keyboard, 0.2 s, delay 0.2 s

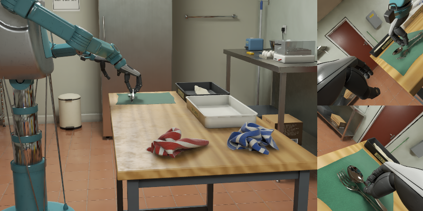R -130 398 2216, 1 100 0, 99 -1 13, 1, tips 15 38 124, 21 54 125, 4 55 125. L -248 350 2419, 34 94 0, -94 34 0, 40, tips 15 -19 125, 21 -74 125, 4 -74 125. Base. Camera 437, 0 21 98, 100 1 0

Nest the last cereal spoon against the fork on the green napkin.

R> a4 f3 s1 q1 x1
